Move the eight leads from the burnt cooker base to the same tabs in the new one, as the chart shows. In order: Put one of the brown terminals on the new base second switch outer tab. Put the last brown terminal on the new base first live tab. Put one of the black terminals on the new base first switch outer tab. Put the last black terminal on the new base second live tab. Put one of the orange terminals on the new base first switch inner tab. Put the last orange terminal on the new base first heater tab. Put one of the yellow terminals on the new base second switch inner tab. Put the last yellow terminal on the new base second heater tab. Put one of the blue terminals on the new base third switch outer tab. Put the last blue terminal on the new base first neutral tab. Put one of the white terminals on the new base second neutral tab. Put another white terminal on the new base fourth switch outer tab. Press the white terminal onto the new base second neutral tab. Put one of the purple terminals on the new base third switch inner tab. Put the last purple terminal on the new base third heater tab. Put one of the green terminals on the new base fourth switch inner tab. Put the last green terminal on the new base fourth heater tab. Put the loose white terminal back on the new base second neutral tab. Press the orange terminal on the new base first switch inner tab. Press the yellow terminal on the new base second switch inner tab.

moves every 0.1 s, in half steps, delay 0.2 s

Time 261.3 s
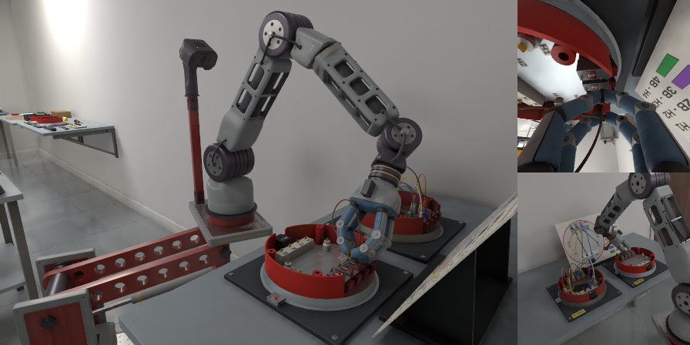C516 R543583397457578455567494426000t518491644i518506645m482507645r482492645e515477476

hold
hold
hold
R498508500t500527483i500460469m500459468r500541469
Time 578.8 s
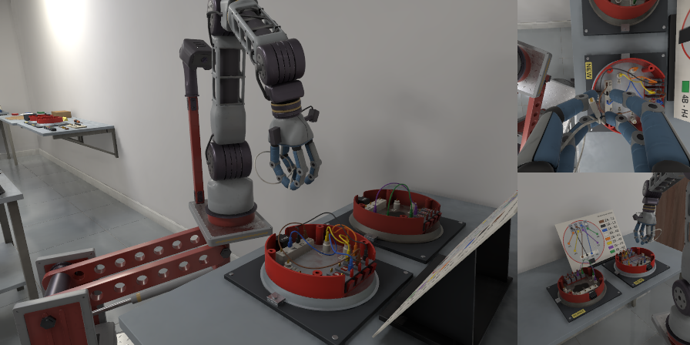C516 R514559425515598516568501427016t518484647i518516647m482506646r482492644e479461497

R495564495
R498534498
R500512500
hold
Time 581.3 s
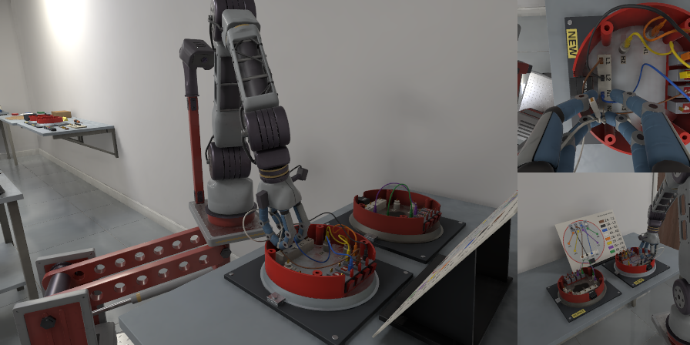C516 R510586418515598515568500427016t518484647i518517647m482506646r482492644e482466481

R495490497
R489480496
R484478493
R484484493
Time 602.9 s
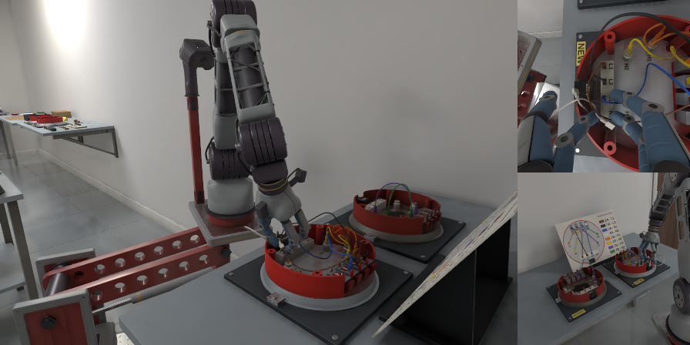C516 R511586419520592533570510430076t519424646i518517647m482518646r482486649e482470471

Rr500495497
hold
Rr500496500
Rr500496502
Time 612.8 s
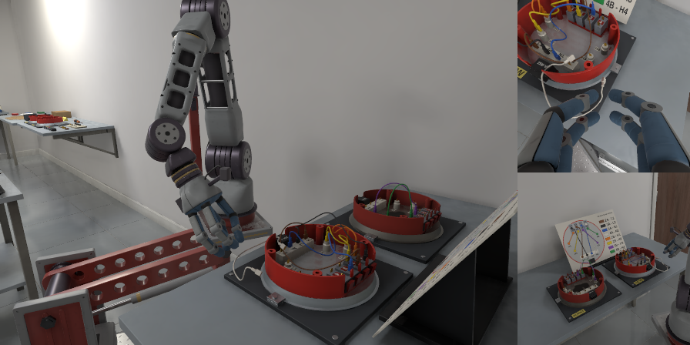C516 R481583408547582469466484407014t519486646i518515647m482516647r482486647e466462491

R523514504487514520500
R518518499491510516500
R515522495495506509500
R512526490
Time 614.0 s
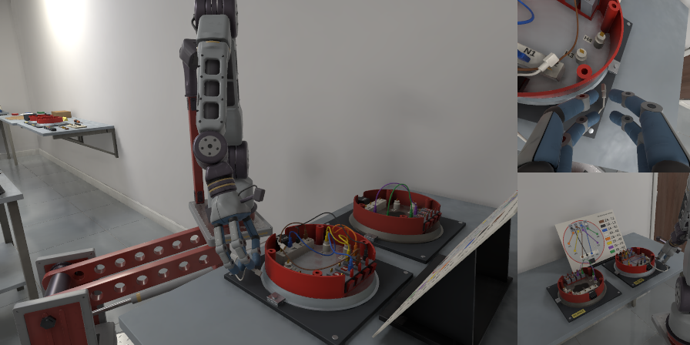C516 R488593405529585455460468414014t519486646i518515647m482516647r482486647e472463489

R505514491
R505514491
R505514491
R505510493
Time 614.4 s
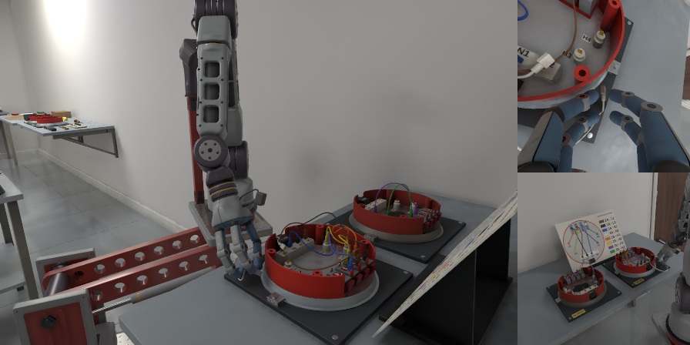C516 R489596404529585455460468414014t519486646i518515647m482516647r482486647e472464485

R503506495
hold
hold
hold
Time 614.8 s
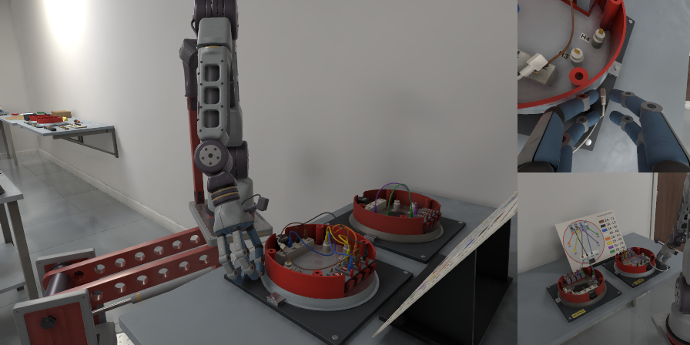C516 R490597403529585455460468414014t519486646i518515647m482516647r482486647e472465482

hold
hold
hold
Rt500505500i500495500
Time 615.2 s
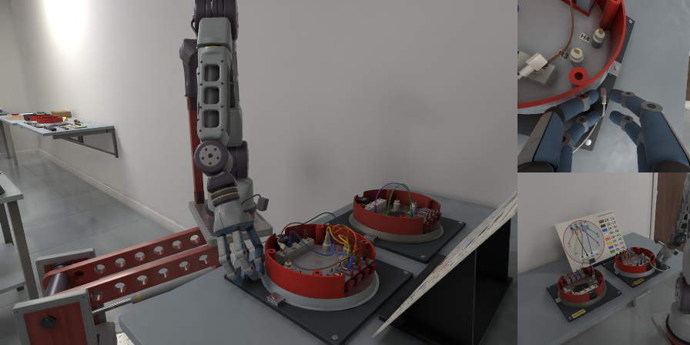C516 R490597403529585455460468414014t519486646i518515647m482516647r482486647e472465482

Rt500508499i500491499
hold
hold
Rt500506499i500492497
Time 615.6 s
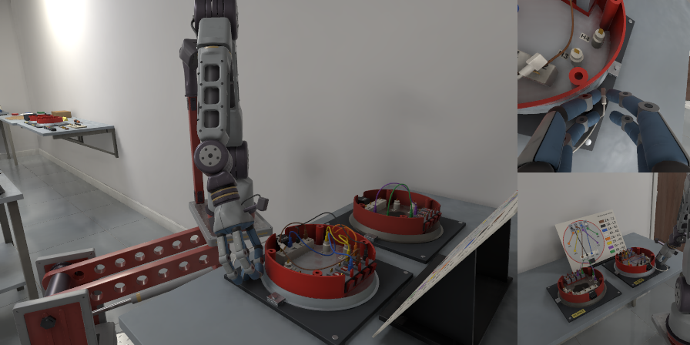C516 R490597403529585455460468414003t519491646i518510647m482516647r482486647e472465482

Rt500508498i500489495
Rt499510497i500486493
Rt499511496i500483491
Rt499512495i500480490
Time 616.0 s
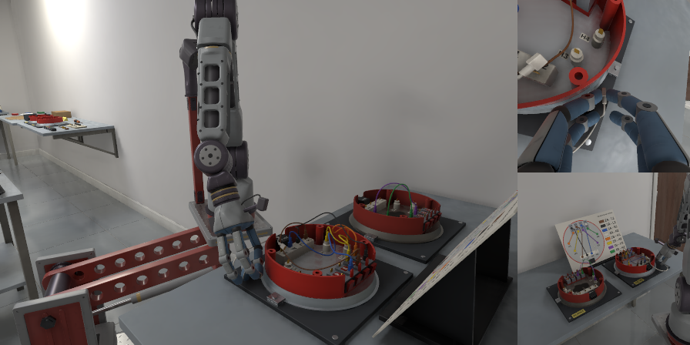C516 R490597403529585455460468414001t518492647i518510647m482516647r482486647e472465482

Rt500513493i500478488
hold
hold
Rt501502498i500495499m500492500r500506500
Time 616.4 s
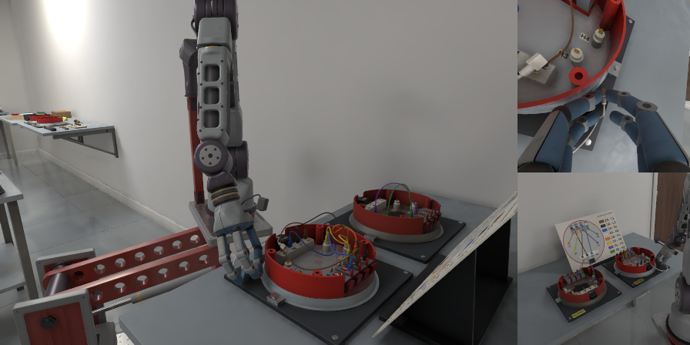C516 R490597403529585455460468414000t518493647i518509646m482516647r482486647e472465482

Rt502504497i500493498
Rt502506496i500491497
Rt501508496i500487495
Rt500510496i500484494
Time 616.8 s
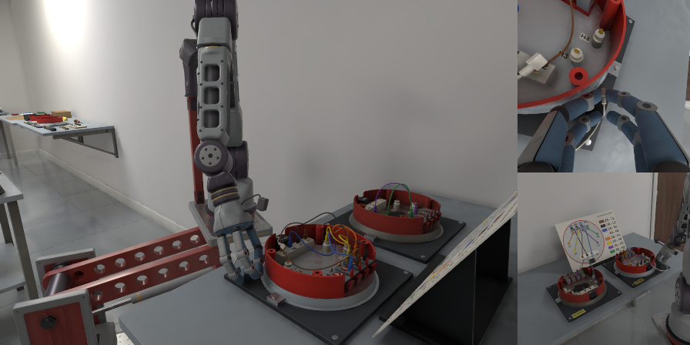C516 R490597403529585455460468414002t519492646i518510647m482510647r482490647e472465482

Rt499511496i500482492
hold
hold
hold
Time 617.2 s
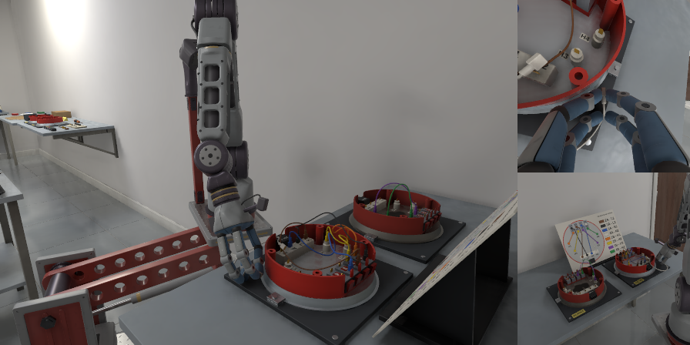C516 R490597403529585455460468414001t519492646i518509647m482509647r482491647e472465482

Rt499499501i500499500m500496500r500504500
Rm500494500r500505500
Rr500506500
Rt500501499i500498499m500492499r500507499
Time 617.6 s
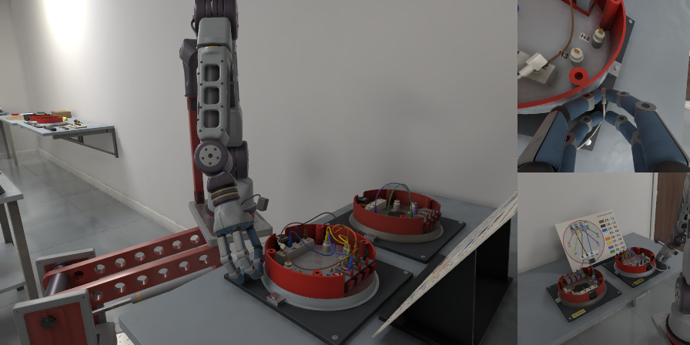C516 R490597403529585455460468414003t518490648i518510648m482508648r482492648e472465482

Rt500504499i500496499m500495498r500505498
Rt500516493i500479490m500478488r500522488
Rt500526485i500464477m500463474r500537475
Rt500533478i500455465m500455463r500545463
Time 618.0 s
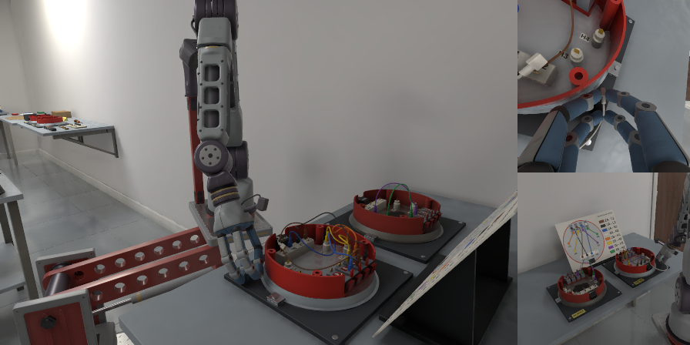C516 R490597403529585455460468414002t518492647i518509648m482506648r482492648e472465482

Rm500458465r500542466
Rt500538470i500448450m500450450r500549451
Rt501539467i500447446m500449446r500551447
Rm500449445r500551446
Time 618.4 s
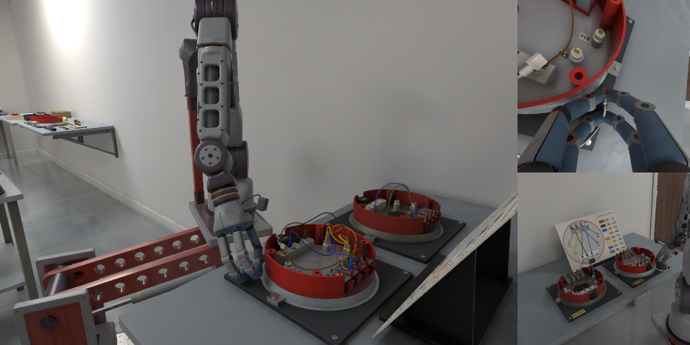C516 R490597403529585455460468414000t518494646i518509647m482504647r482495646e472465482

Ri500446445
hold
Rt499536470
hold
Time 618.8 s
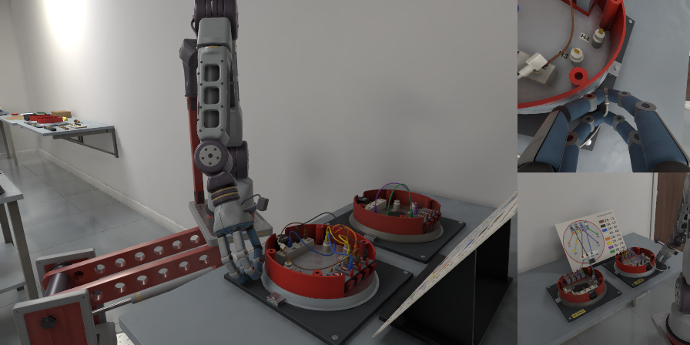C516 R490597403529585455460468414000t520497643i518511648m482504646r482495646e472465482

Rt498533474i500443443
Rt499531476i500443445m500449447r500551448
R499492504t499527482i500447455m500453457r500547458
R495482507t500522486i500452464m500458466r500542467
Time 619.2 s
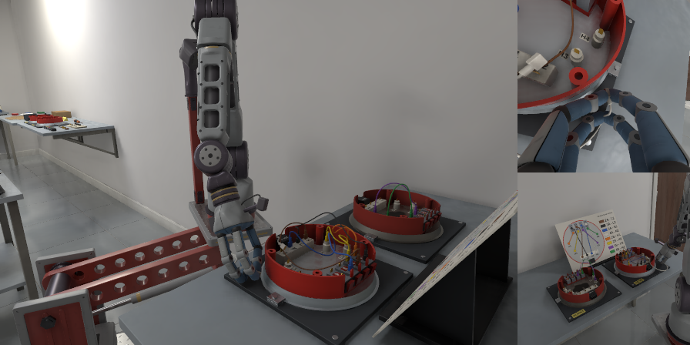C516 R490597403529585455460468414000t519500641i518512648m482504646r482495646e472465482

R493474509t500518490i500458472m500464474r500536475
R495470509t500516492i500462476m500467478r500532479
R495468509t500515493i500464479m500469481r500530481
R493466509t500515492i500466480m500471482r500529482
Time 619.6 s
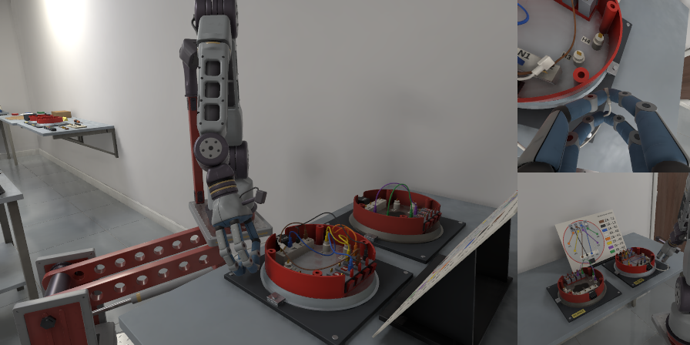C516 R489592405529585455460468414000t519497644i518512649m482504647r482495647e472463489

R493470509t500516492i500468481m500472483r500528483
R495476507t500516492i500469482m500473483r500527484
R497484505t500515492i500470483m500474484r500526485
Ri500471484
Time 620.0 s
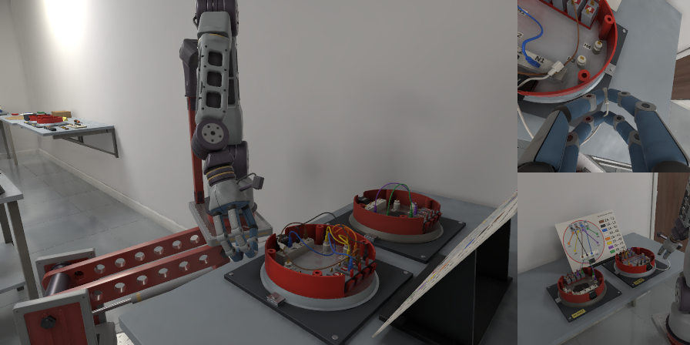C516 R488585406529585455460468414000t519495645i518510648m482504647r482495647e472461497

Rm500474485r500525485
Rt500515492m500475485
hold
Ri500472484
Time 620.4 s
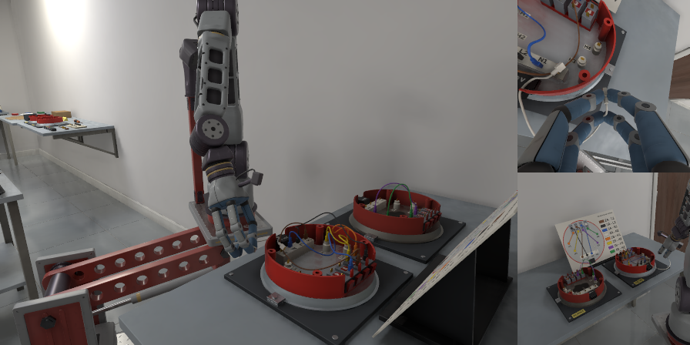C516 R488585407529585455460468414000t519495646i518510648m482505647r482495647e472461498

hold
R500492500500500502500t499521487i500463476m500466477r500534477
R502472500499498504500t499528481i500455466m500458466r500542467
R504456499495494507500t500529481i500454465m500457465r500542466
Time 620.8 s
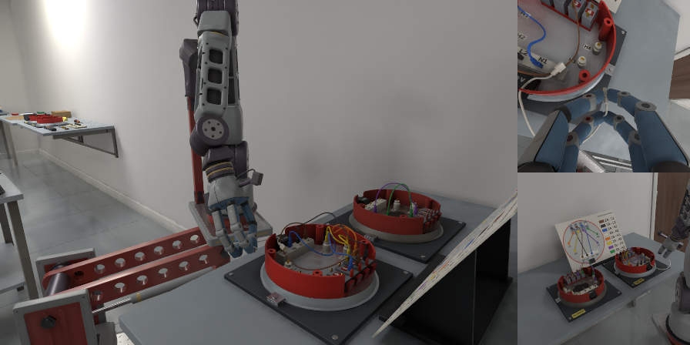C516 R488584407529585455460468414000t519495645i518510648m482504647r482495647e472460498

R508448497494488513500
R513450496491482520500r500542466
R517456493490480524500
R523462492488478526500
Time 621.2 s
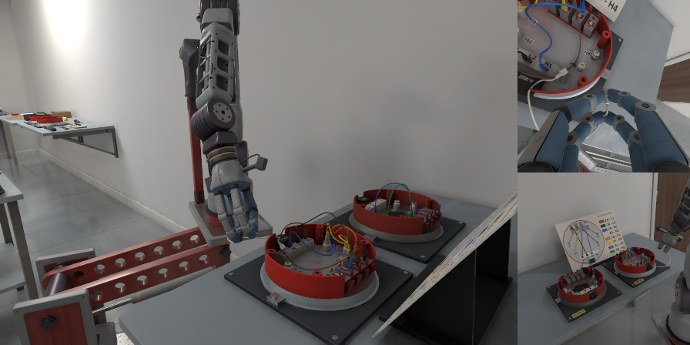C516 R489574406524585454471461413000t519496645i518510648m482504647r482495647e473459508

R529466489488478526500
R534472488490478526500
R538480485492478526500
R542486485493478528500
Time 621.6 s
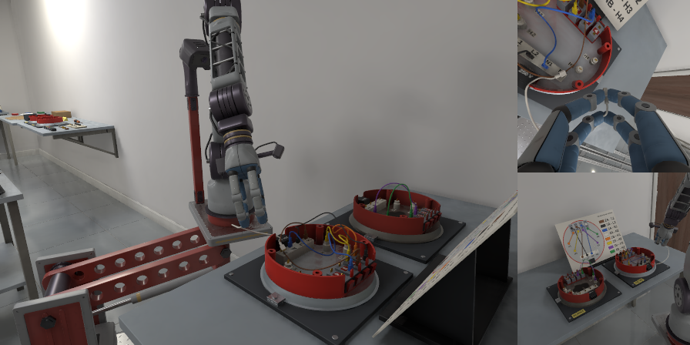C516 R495566404515585450494450414000t519496645i518510648m482504647r482495647e473459512

R544492482493478528500
R544494482493476528500
R544498482495476527500
R544500482495478527500
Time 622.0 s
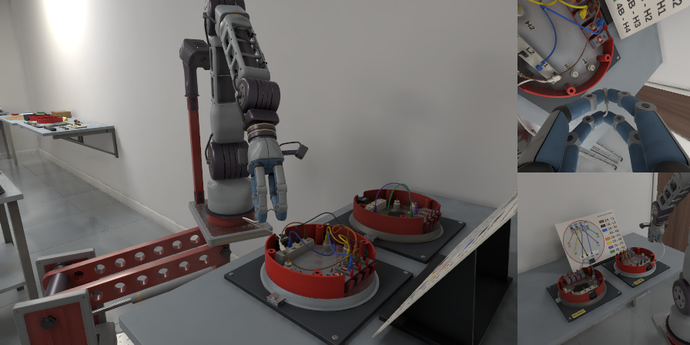C516 R504564400506584447520447418000t519496645i518510648m482504647r482495647e475459509

R544500482495480527500
R544500482495478529500
R544500482495478529500
R544500482497480529500
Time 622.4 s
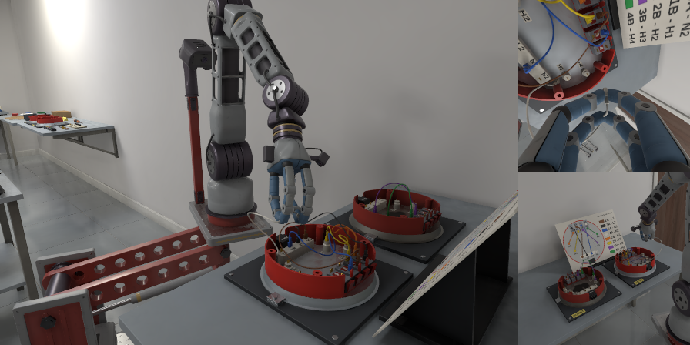C516 R514564396497583444544450425000t519496645i518510648m482504647r482495647e480460503

R546500482499480529500
R546500482499480529500
R544502484499480531500
R544502484501480530500
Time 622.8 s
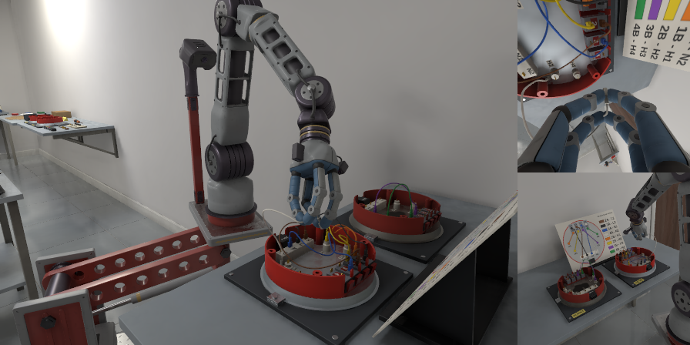C516 R523564393488580441565461434000t519496645i518510648m482504647r482495647e487462496

R544504482501478530500
R542508483501480530500
R540516485503480530500
R534526486503482528500
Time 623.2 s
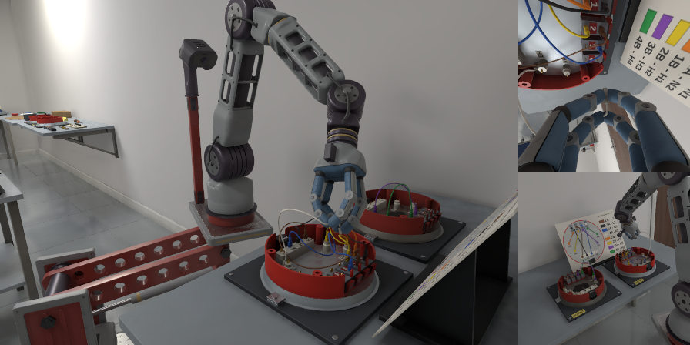C516 R533565389479577439581479445000t519496645i518510648m482504647r482495647e495465489

R525538490502484526500
R515546495502486522500
R508548497502492514500
R504540499501496506500
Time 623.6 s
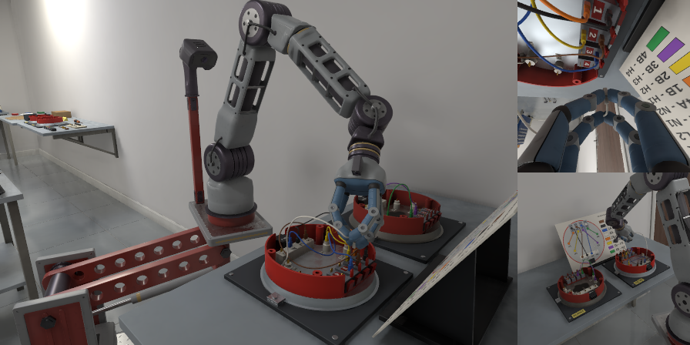C516 R538572387472573438590497456000t519496645i518510648m482504647r482495647e504470482

R502520500
hold
hold
hold
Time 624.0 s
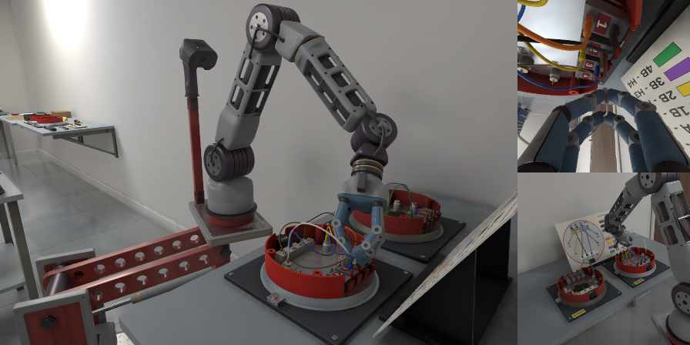C516 R539577387471572437590499457000t519496645i518510648m482504647r482495647e507472480

hold
R492504503497506496500
R485510507495512493500
R479512508492516489500
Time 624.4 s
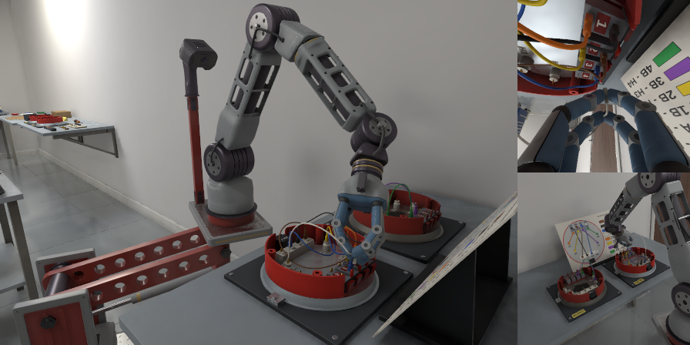C516 R538578387471572437590498456000t519496645i518510648m482504647r482495647e507472480

R479514508492520489500
R482514501495524493500
R485514496497526496500
R489512496500518498500
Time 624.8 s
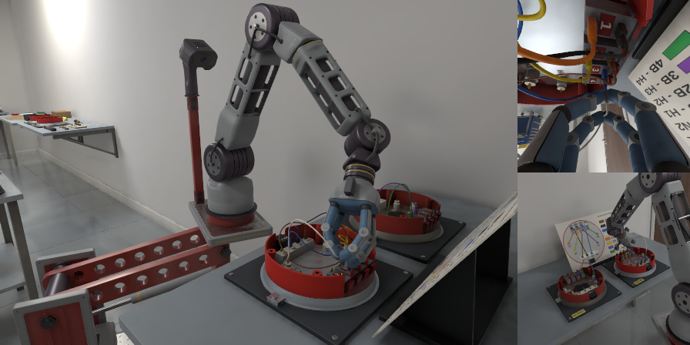C516 R534581388467571438582489443000t519496645i518510648m482504647r482495647e507472479

R495512497500510500500
R499508496
R502508500
hold
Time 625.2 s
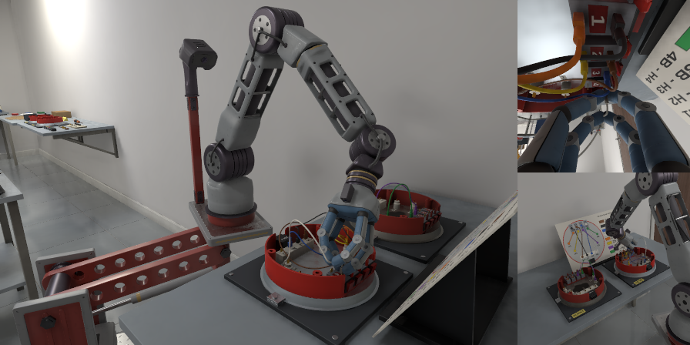C516 R532583387461571442576489436000t519496645i518510648m482504647r482495647e509474476

R502504500
R502504498
R499504496
R498504498
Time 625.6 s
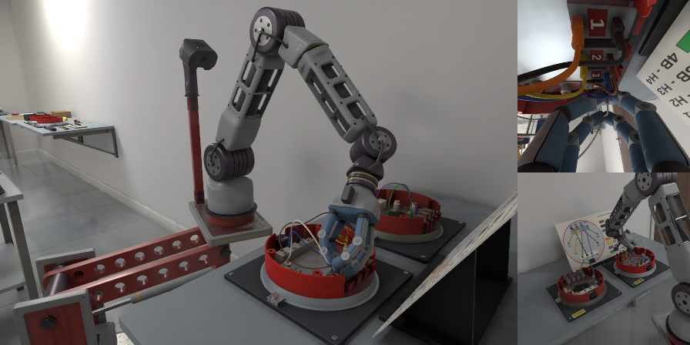C516 R532583387461571442576489436000t519496645i518510648m482504647r482495647e510474476

R496502503
hold
hold
R502502498
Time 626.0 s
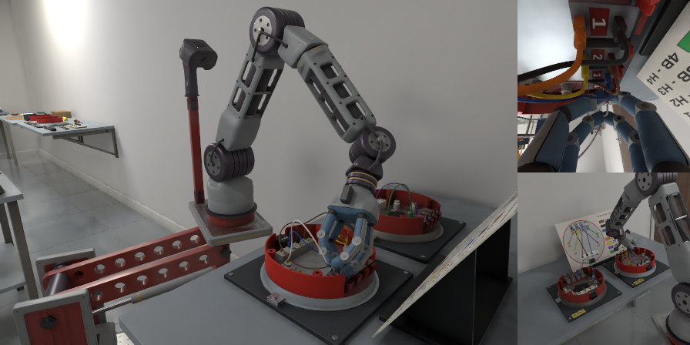C516 R532583388462571441576488436000t519496645i518511648m482504647r482495647e509474476

R503502495
hold
hold
R502502498500502502500t500528481i500453463m500457464r500543465
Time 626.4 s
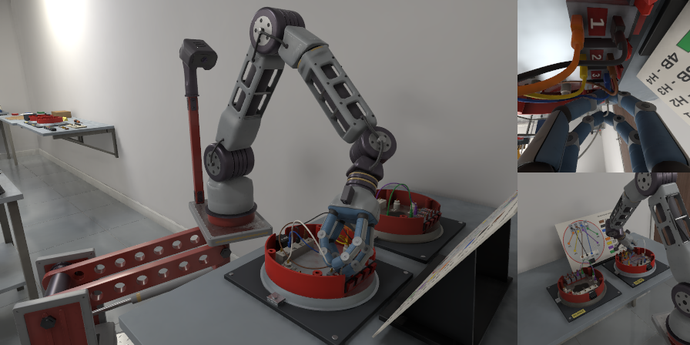C516 R532583387461571442576489436000t519496645i518510648m482504647r482495647e510474476

R503504495502506502500t500529480i500452462m500456463r500544464
R501510496m500456462r500544463
R501516496t500529480
R499520494
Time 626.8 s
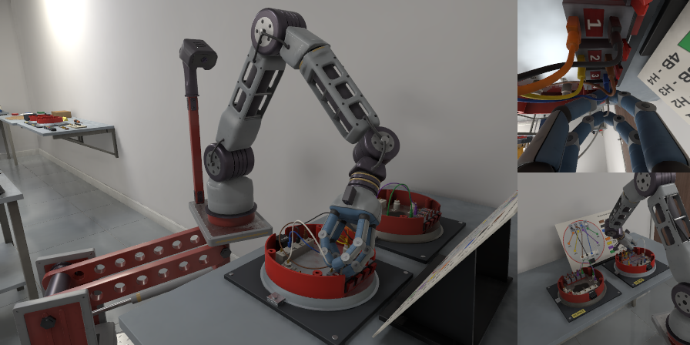C516 R532584387459572444574490434000t518496645i518510648m482504647r482495647e511475475

R499522494
R501520494
hold
hold
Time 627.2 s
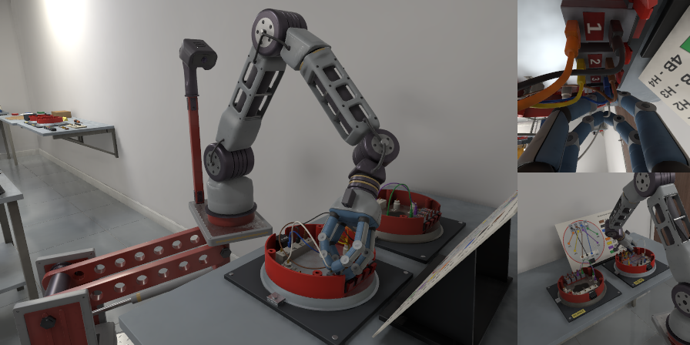C516 R532585387460572444574490434000t517496645i518510648m482504647r482495647e511476474

hold
R501512496
R501508496
R501506496
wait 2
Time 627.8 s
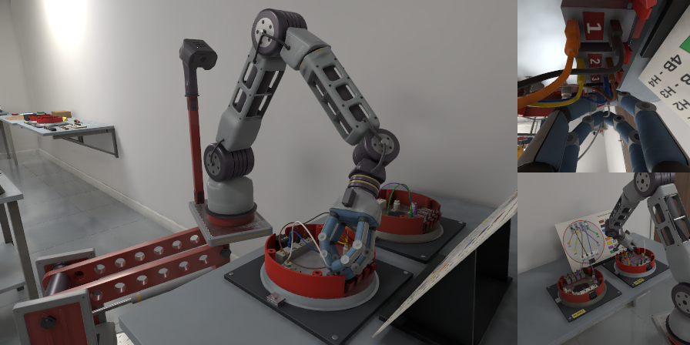C516 R532585387459572444574490434000t518496645i518510648m482504647r482495647e511476474

R503508495498506500500t501534475i500447453m500451453r500549454
R503508495498510498500t501535473i500446450m500450450r500550451
R503514495
R501520494
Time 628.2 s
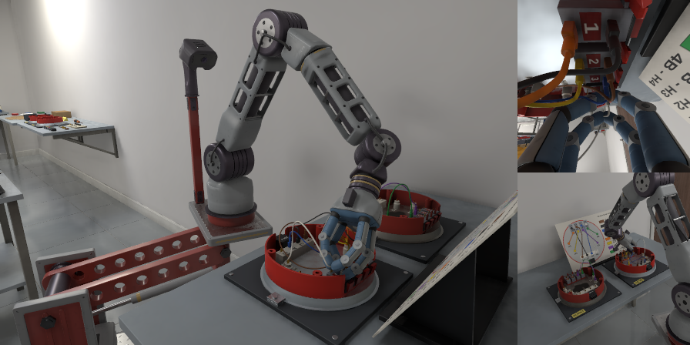C516 R532585387458572445572489431000t517496645i518510648m482504647r482495647e511476474

R501522494
R501526494
R503528493
hold
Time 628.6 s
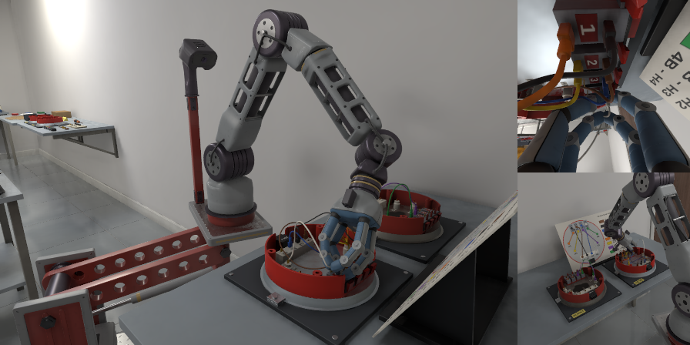C516 R532585387458572445571488431000t517496644i518510647m482504647r482495647e512476474

hold
R501526494
R503516493
R503506495
R503506495
hold
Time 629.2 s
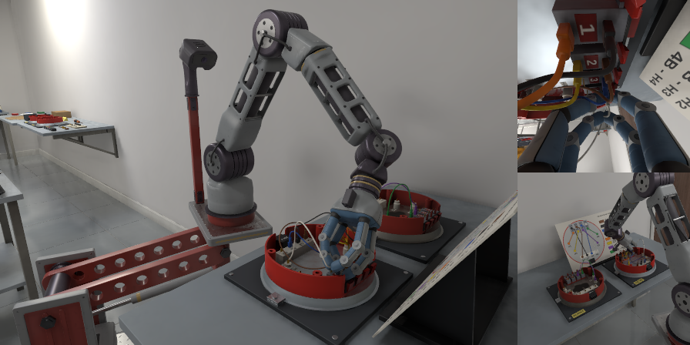C516 R532585387458572445571489431000t517496644i518510647m482504647r482495647e511476474

R503506495
hold
R503506495500502502500t501533475i500448454m500452454r500548455
R505504493505510505500t501529481i500453463m500456463r500543464
R508500490510516510500t501524486i500459472m500462472r500537473
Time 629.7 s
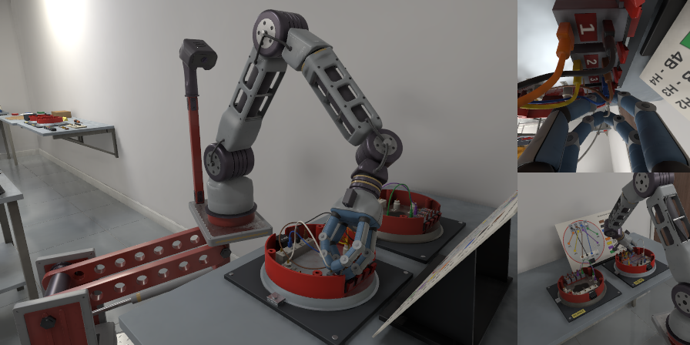C516 R532585387457572445571489431000t517496644i518510647m482504647r482495647e512476474

R507500493507512507500t501519490i500467480m500470480r500530481
R505502493t501517492i500471484m500473484r500527484
Rt501516492i500475486m500476486r500524486
R503504495500500500500t501515493i500477488m500478488r500522488
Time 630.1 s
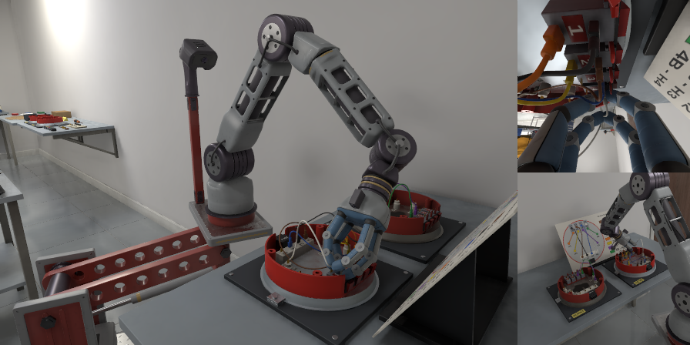C516 R533584387450573453566497425000t518493646i518508647m482504647r482495647e515479471

Rt501515493i500479489m500479488r500521489
Rt501514494i500480490m500480490r500520490
Rm500481490r500519490
Rt501513494i500481490
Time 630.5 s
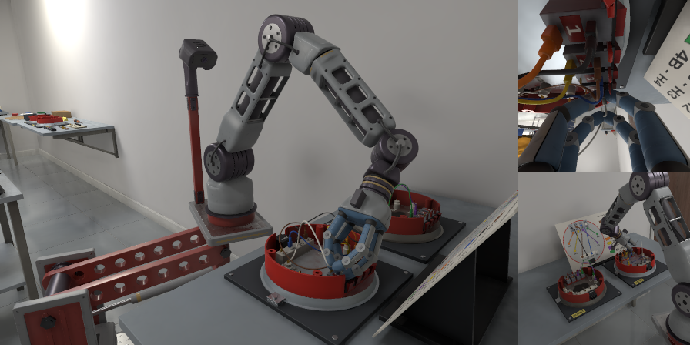C516 R533584387450573454566497424000t518492647i518508647m482505647r482494647e515479471

Ri500482491m500482490r500518491
hold
hold
Rt500520490i500473485m500473484r500527484
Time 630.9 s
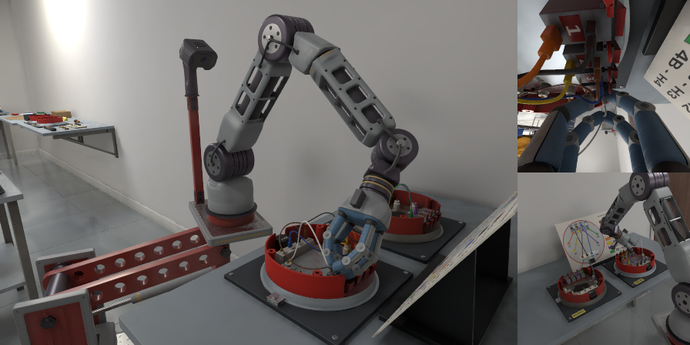C516 R533584387450573454565497424000t518492647i518507647m482505647r482494647e515479471

Rt500528483i500462474m500462472r500537473
Rt500529483i500461473m500461471r500538472
hold
Ri500462473
hold
R502502498t501533479i500457466m500457464r500543465
R500502500t501540469i500449450m500449448r500551449
Rt501541467i500448447m500449445r500552446
R500502500m500449445
